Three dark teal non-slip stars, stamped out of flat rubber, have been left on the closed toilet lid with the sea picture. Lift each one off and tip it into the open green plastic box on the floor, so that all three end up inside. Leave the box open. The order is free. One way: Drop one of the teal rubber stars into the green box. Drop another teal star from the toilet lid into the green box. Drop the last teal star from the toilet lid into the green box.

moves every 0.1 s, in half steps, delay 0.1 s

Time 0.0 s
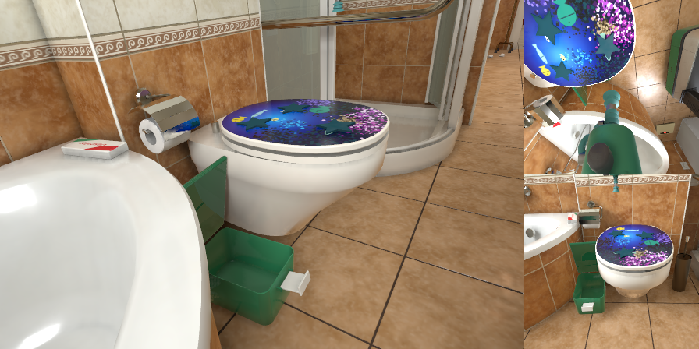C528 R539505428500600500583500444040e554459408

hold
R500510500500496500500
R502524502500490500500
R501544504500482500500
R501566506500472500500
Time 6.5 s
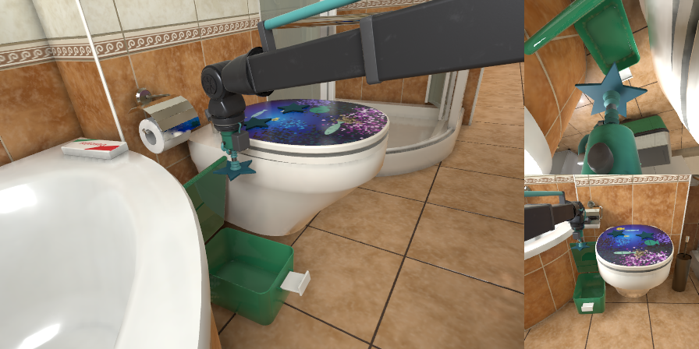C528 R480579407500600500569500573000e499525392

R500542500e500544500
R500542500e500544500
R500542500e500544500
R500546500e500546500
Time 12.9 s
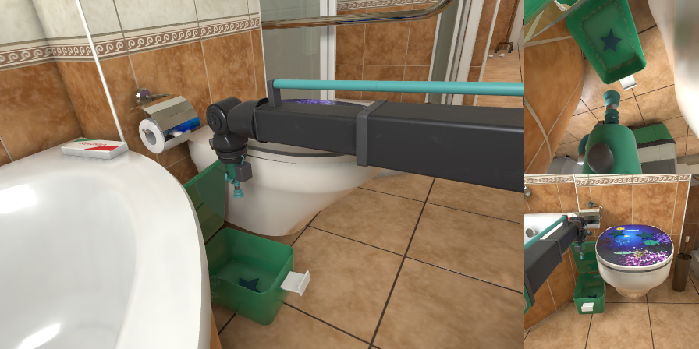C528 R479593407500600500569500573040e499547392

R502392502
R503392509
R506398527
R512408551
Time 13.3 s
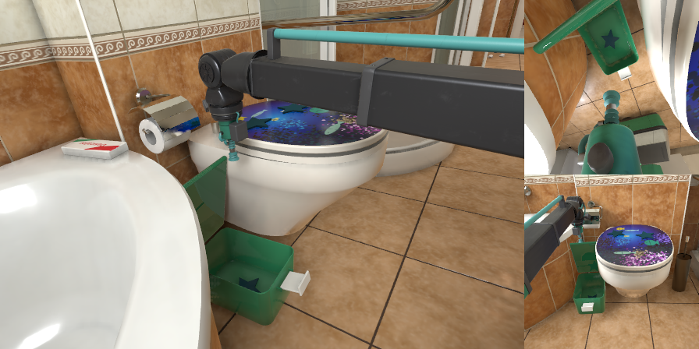C528 R479570408500600500569500573040e499526392

R518434576
R522458591
R524480601
R525494605
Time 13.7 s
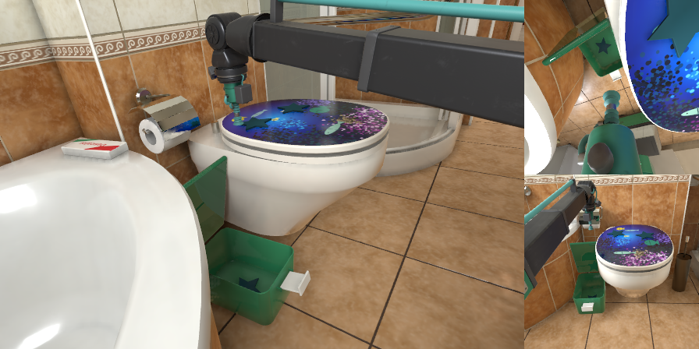C528 R483557425500600500569500573040e501513406

R525506607
R526512603
R523524585
R518534566
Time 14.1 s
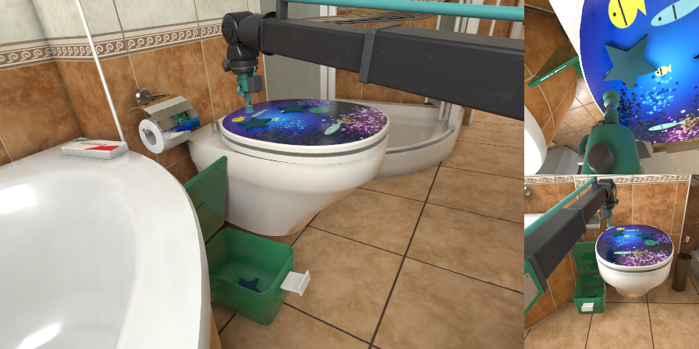C528 R489558448500600500569500573040e505513427

R510534540
R502524514
R502514502
hold
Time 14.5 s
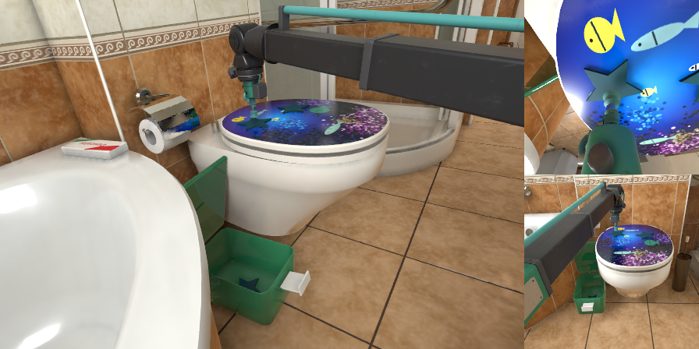C528 R490565455500600500569500573040e507518436

hold
hold
R500510500500500500460
R500520500
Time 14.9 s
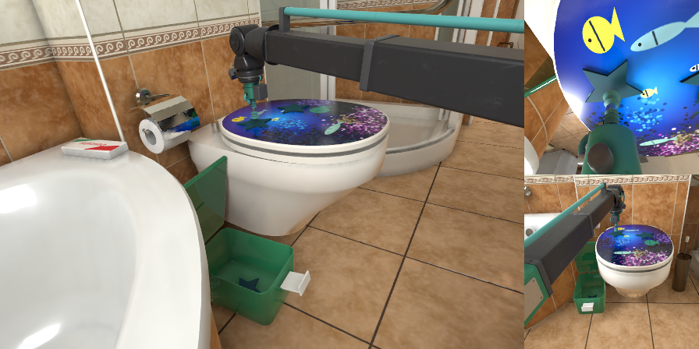C528 R490565455500600500569500573040e507519436

R500520500
R500512500
R500506500
hold
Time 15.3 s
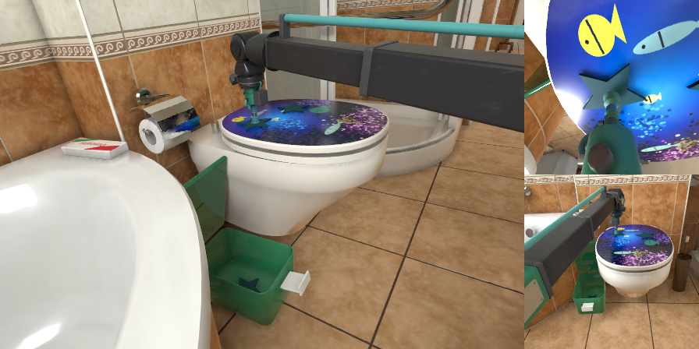C528 R490569455500600500569500573000e507522436

R500502500
hold
R500500500
R500486500
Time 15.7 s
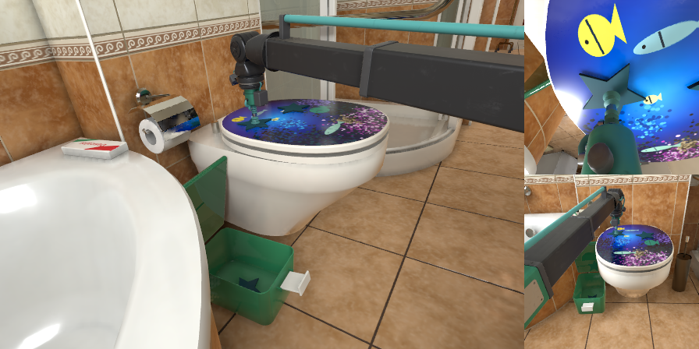C528 R490569455500600500569500573000e507523436

R499468496
R494446475
R488434451
R481448428
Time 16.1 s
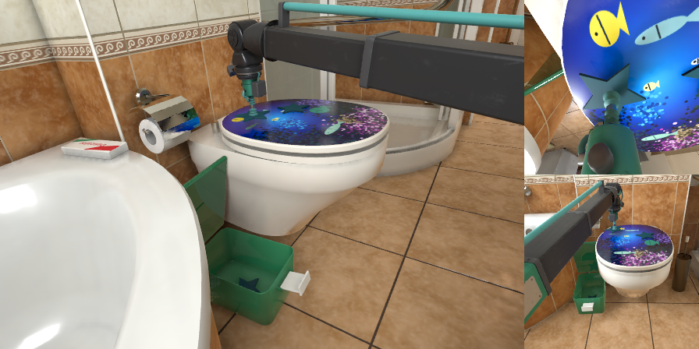C528 R490561451500600500569500573000e506517434

R478466409
R478486401
R476496397
R474506397
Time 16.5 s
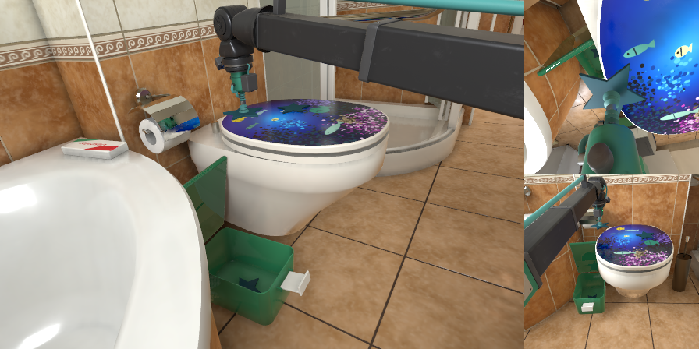C528 R485554432500600500569500573000e503510417

R476514401
R478534409
R482558426
R487582453
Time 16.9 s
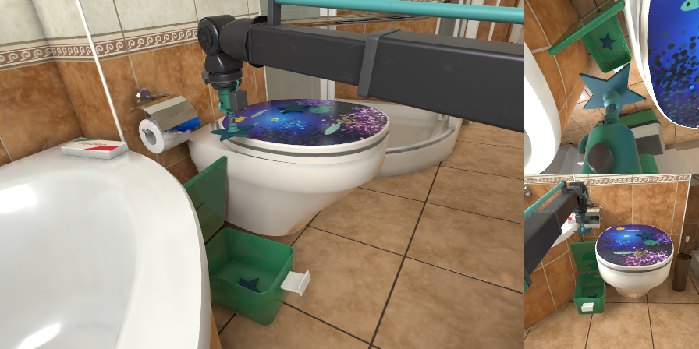C528 R480560411500600500569500573000e500513397

R495598479
R499604496
R500606500
R500604500
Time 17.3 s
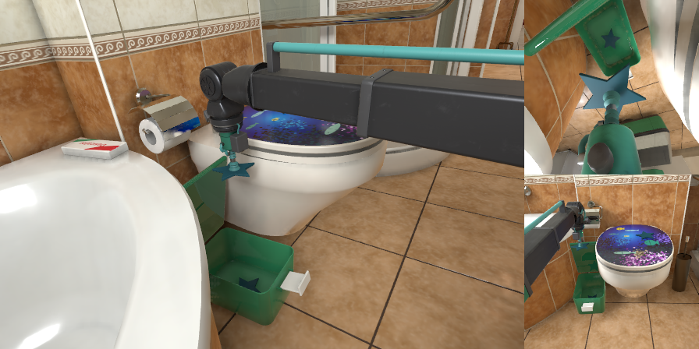C528 R479581407500600500569500573000e498531392

R500606500
R500604500
R502602500
R500602502
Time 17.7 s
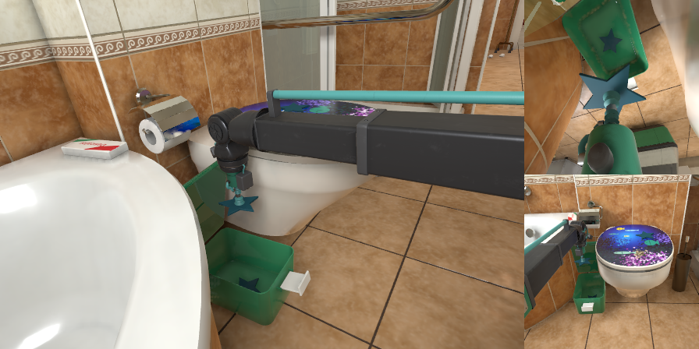C528 R479604407500600500569500573000e498551392

R497606504
R495606507
R492600511
R490588515
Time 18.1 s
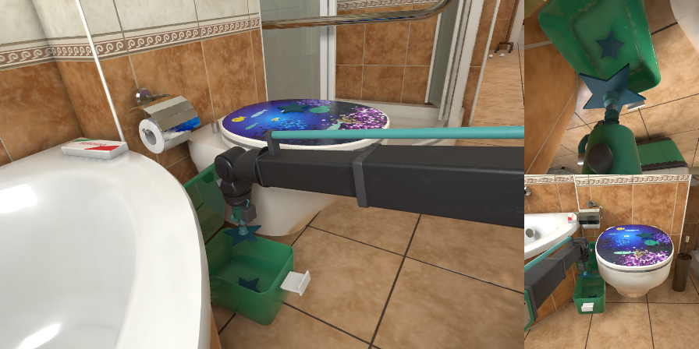C528 R478627408500600500569500573000e498571393

R490570515
R490550513
R495530507
hold
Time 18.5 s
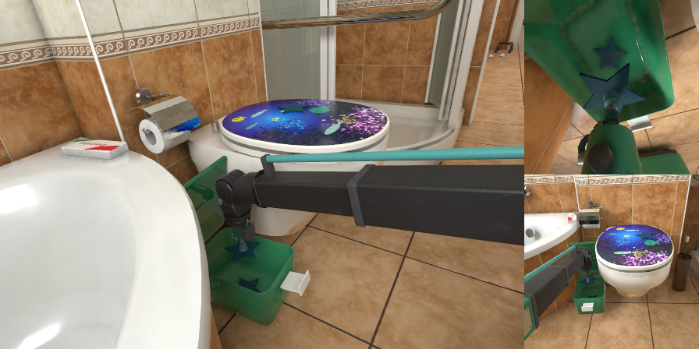C528 R476641411500600500569500573000e495586396

R500502500
hold
R500500500
R500502500
